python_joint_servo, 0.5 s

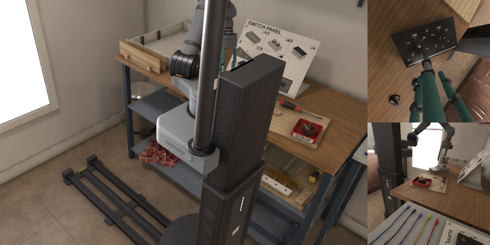R joints 14 59 36 92 -33 74 13, 267 -385 976, -23 12 -97, -96 15 25, 51. Torso joints 790. Base. Camera -543 791 1745, 54 -59 -60, -72 -70 5
arm.servo_j([0.236, 1.026, 0.635, 1.604, -0.568, 1.297, 0.227])
arm.gripper.move(0.051)
torso.move(0.790)
base.move(0.000, 0.000, 0.000)

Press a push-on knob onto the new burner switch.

arm.servo_j([-0.050, 1.254, 0.600, 1.793, -0.232, 0.868, 0.653])
